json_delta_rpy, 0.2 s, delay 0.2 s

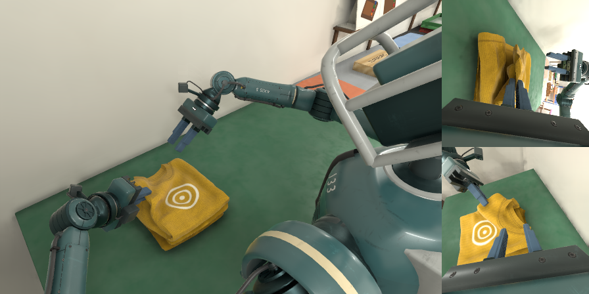R 558 88 143, 7 75 -65, 100 -9 0, 34. L 483 235 105, 36 -77 -52, -11 -59 80, 5. Base. Camera -24 410 638, 61 -50 -62, -65 -76 -1

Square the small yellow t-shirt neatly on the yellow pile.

{"right": {"position": {"x": 4.6, "y": 8.0, "z": -2.1}}, "left": {"position": {"x": -1.4, "y": 0.1, "z": 0.0}}}
